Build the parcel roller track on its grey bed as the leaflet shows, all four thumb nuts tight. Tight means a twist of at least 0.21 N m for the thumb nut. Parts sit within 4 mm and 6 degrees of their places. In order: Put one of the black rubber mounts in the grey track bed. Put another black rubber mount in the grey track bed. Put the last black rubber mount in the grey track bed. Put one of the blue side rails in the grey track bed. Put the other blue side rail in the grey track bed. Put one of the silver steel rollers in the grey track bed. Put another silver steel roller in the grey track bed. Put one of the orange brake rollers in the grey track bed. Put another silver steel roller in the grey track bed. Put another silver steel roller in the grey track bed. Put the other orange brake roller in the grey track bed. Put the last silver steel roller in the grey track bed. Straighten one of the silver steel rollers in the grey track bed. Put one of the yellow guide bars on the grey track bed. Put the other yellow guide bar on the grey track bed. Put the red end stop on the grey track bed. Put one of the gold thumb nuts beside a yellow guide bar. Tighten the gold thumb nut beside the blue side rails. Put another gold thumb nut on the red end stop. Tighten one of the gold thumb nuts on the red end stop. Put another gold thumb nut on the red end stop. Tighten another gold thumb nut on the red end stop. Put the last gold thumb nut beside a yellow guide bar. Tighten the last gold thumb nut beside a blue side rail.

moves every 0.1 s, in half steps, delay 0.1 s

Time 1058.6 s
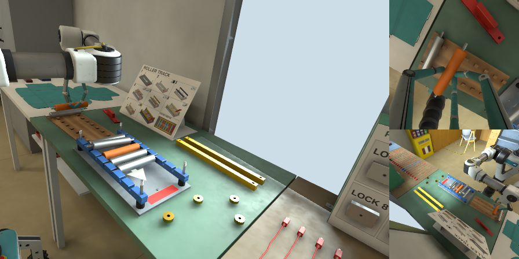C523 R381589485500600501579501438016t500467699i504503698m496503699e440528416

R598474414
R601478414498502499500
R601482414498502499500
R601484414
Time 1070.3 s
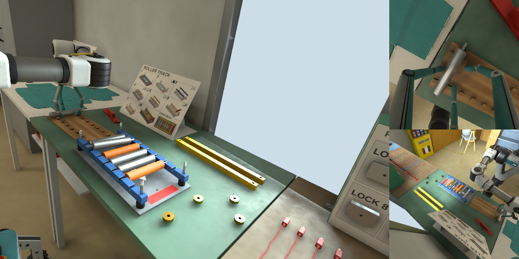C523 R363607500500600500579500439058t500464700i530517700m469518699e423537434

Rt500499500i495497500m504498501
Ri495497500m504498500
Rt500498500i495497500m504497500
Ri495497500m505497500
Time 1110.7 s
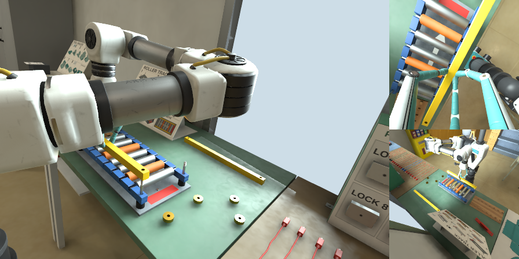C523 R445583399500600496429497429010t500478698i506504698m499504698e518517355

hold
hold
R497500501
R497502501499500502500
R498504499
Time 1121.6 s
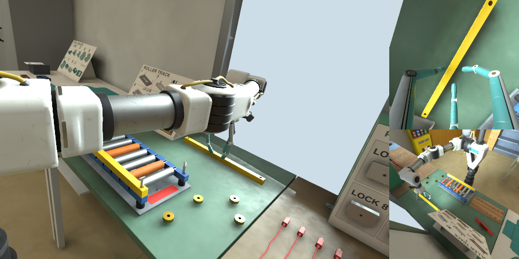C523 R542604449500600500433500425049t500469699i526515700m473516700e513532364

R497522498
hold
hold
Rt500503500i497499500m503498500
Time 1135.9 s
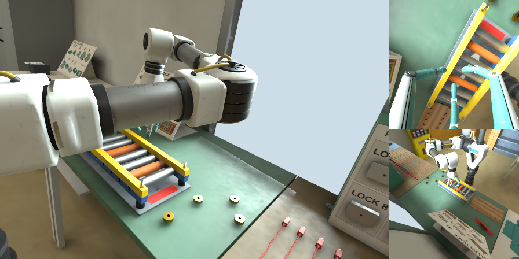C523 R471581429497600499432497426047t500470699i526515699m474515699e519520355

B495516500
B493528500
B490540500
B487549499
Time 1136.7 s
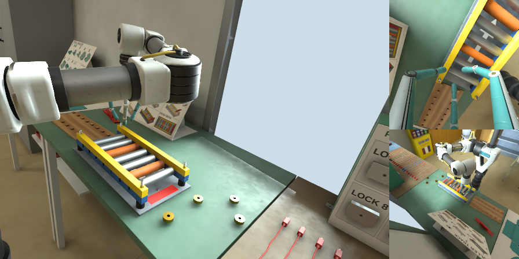C523 R440581451497600498432497427047t500470699i526515699m474515699e487520378

B484559499
B485555500
B487548500
B489540500
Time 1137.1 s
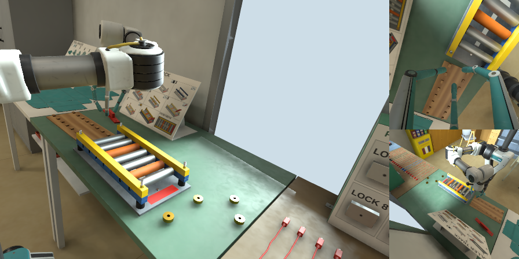C523 R418581467497600498432497427047t500470699i526515699m474515699e468520390

B492529500
B495518500
hold
hold
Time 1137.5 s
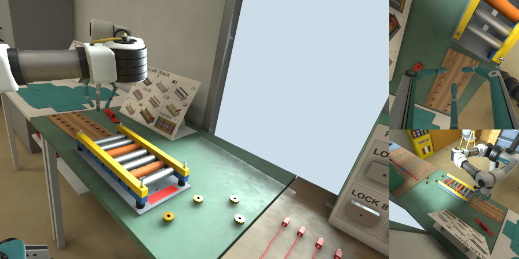C523 R412581471497600498432497427047t500470699i526515699m474515699e461520395

hold
hold
hold
R494500506 B500500500
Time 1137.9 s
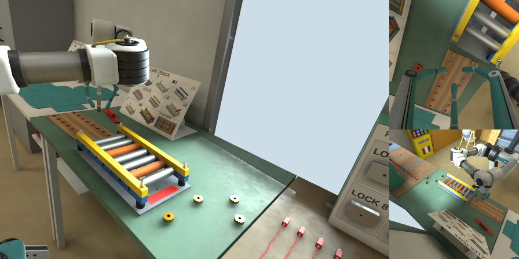C523 R414581469497600499432497427047t500470699i526515699m474515699e461520395

R491502527500502500500i499499500m501500500
R485506552501504498500t500508498i489493497m511494497
R476514586501508498500t500501500i499499500m501499500
R469518610500508496500t500506499i493496499m507496499
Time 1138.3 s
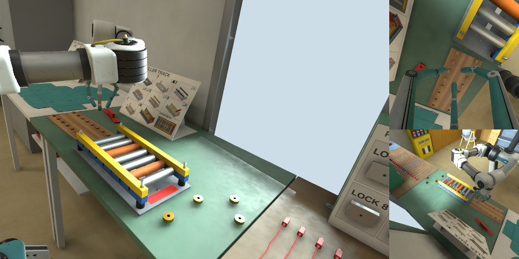C523 R412582477497600499430497428034t500475698i519511698m480512697e457520402

R467522625502510497500t500497502i504503502m496502502
R467522629502510497500i503502501
R468524628502512497500t500497501
R469526626502510497500
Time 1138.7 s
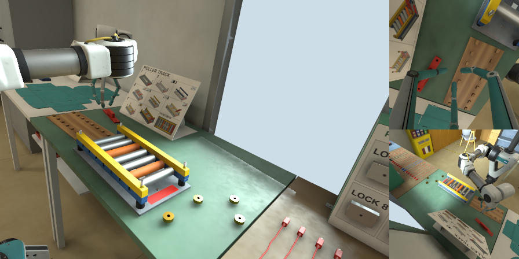C523 R407586500498600498426497433041t500473700i523513699m477513699e442522419

R469528617505510496500
R472530605505508496500
R479528578505506496500
R487524553504504498500
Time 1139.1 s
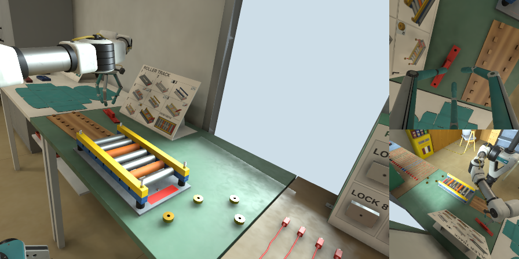C523 R403592519500600499423499437042t500473699i524514699m477514699e423524433

R493516526
R498506511
hold
hold
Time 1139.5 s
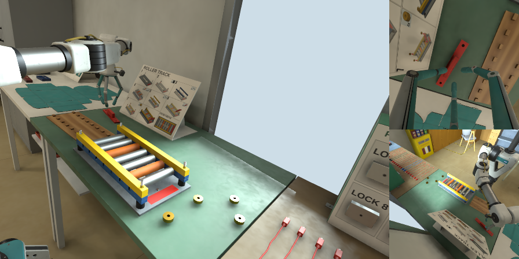C523 R402594523500600500422500437042t500473699i524514699m477514699e418526435

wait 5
R499498497
hold
hold
R504518498500502500500
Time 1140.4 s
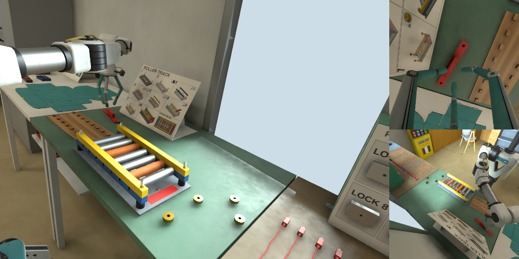C523 R403594523500600500422500437042t500473699i524514699m477514699e419526435

R507536497
R507548497500502500500
R503548499500502500500
R498542499
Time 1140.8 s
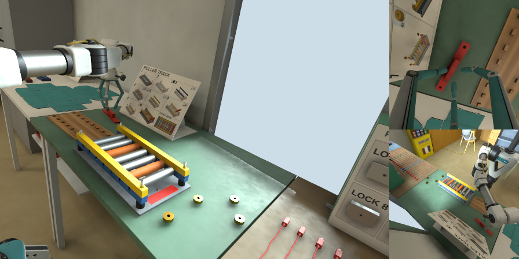C523 R404601523500600500421500438042t500473699i524514699m477514699e420530435

R498536499
R499522497
R499510497
hold
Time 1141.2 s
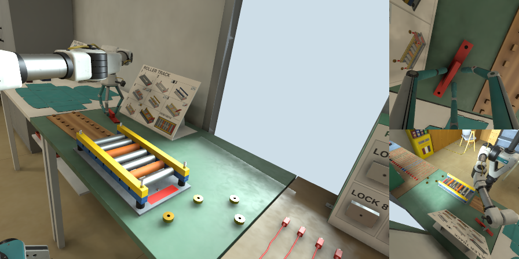C523 R404606523500600500421500439042t500473699i524514699m477514699e420532435

Rt500503500i498499500m502499500
Rt500505500i496498500m504498500
Rt500505500
Rt500505500i496498500m504498500
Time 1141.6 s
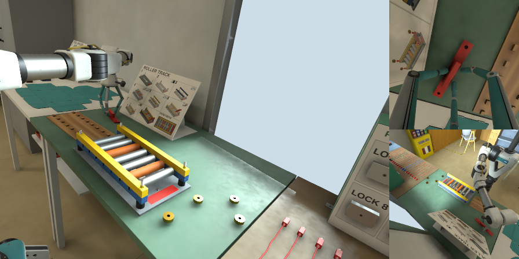C523 R404607523500600500421500439034t500477699i520512699m480512699e420532435

Rt500505500i496498500m504498500
Rt500505500i496498500m504498500
Rt500505500i496498500m504498500
Rt500505500i496497500m504497500
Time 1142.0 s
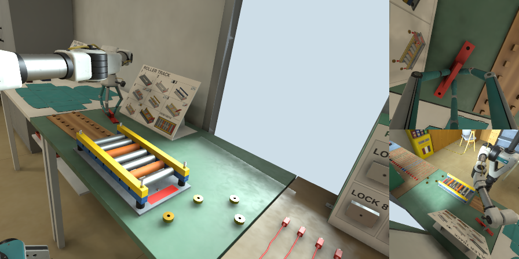C523 R404607523500600500421500439023t500483700i516510699m484509699e420532435

Rt500505500i496497500m504497500
Rt500500499i496497500m500499500
Ri496497500m499500500
Ri495496500
Rt500500501i495496500
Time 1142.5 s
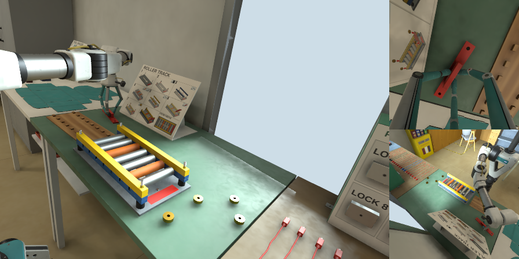C523 R404607523500600500421500439019t500483699i512508700m485508700e420532435

Ri495496499
Ri494496499
Rt500501499i494496499
Ri494496499
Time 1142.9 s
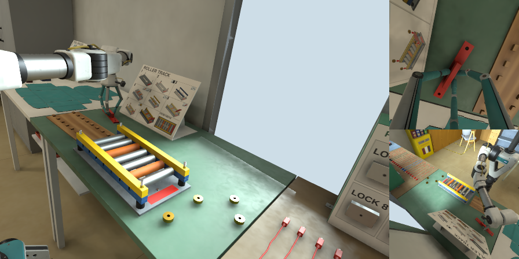C523 R404607523500600500421500439017t500481701i508506700m485509700e420532435

Rt500506498i496496498m504498499
Rt500514496i488491494m513492495
Rt500521493i480486489m521488491
Rt500522492i478483487m520488490
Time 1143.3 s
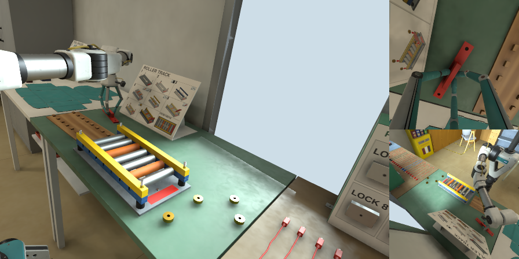C523 R404607523500600500421500439009t500484700i503506699m492506698e420532435

Rt500522492m516489492
Ri482482489m516489493
Rt500521493i483481489
R498494499
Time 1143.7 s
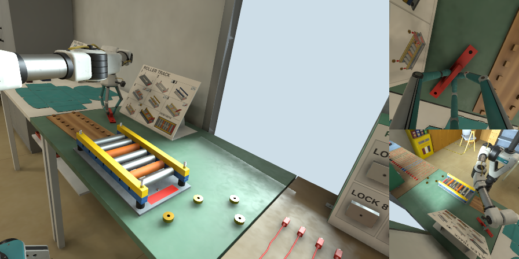C523 R404607523500600500421500439008t500485699i501506698m493505697e420532435

R498480499
R504462498
R519448488500504500500i483480489
R538440476500510500500
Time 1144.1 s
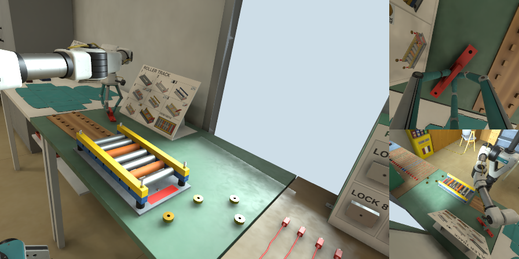C523 R404603523500600500421500439008t500484699i501506698m493505697e421530434

R557440452500516500500i484479489m515489493
R572442431500522500500
R579450412500526500500
R578456405500526500500
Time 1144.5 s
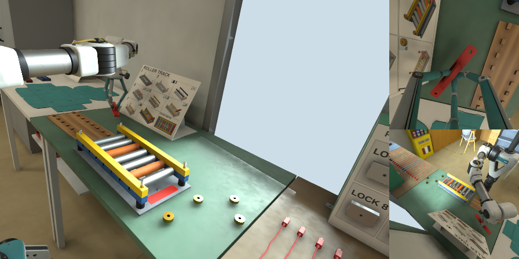C523 R415593514501600500415501447007t500484699i501506698m493505697e436524424

R577462399499526502500t500521492i485478489
R575466398497528501500
R575468398497528501500
R573472399498528499500
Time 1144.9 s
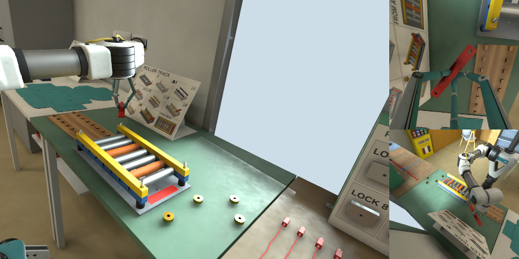C523 R429587496500600501407501462007t500484699i501505698m493505697e453521407

R571474398498528499500t500522492i485477489m514490494
R569476397497528501500
R570476395497528501500
R570478395499528502500
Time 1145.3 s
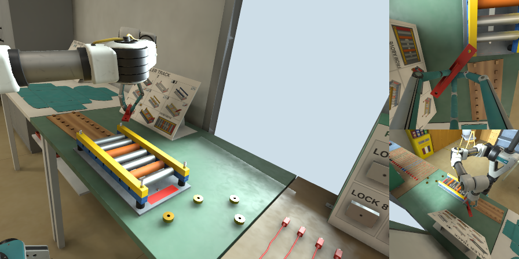C523 R442582477501600500402501479007t500484699i502505698m493505697e464519389

R570480395500528500500
R568482394498528499500i486476489m513490494
R568482394498528499500
R567484393497528501500
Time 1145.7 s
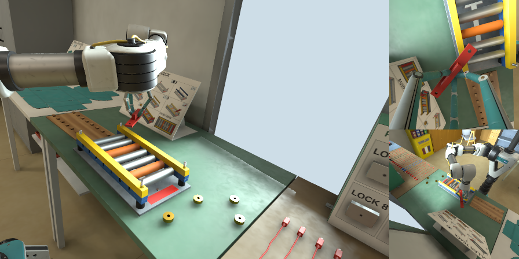C523 R454579458501600501400501497007t500484699i502505698m493505697e471519368

R567484393499528502500
R567486393497528501500i486475489m512491495
R567486393498528499500
R565488392498526499500
